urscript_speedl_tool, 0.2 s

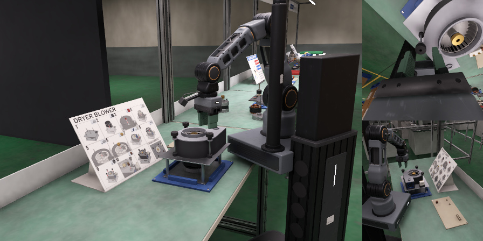R 88 322 1123, 0 100 0, -60 0 80, 42. Base. Camera 550, -1 26 96, 100 3 0

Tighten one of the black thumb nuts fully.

speedl(in_tool([-0.019, -0.023, 0.084, 0.01, 0.00, -0.61]), a=5)
rq_move(142)
set_base([0.000, 0.000, 0.00])
